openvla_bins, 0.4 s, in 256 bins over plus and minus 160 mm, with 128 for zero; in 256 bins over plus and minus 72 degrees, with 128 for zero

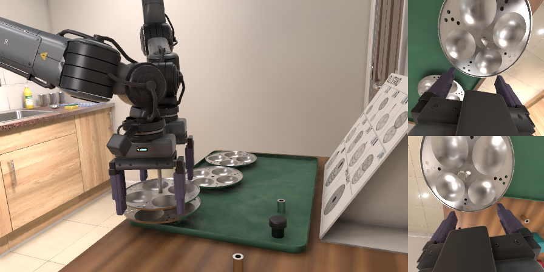R -93 121 563, 4 97 22, 100 -3 -6, 94. L -83 85 722, 4 97 22, -100 3 6, 94. Base. Camera 308, -4 -97 -22

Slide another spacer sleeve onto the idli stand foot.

129 124 126 128 129 128 255 130 124 132 128 128 128 255 128 128 128
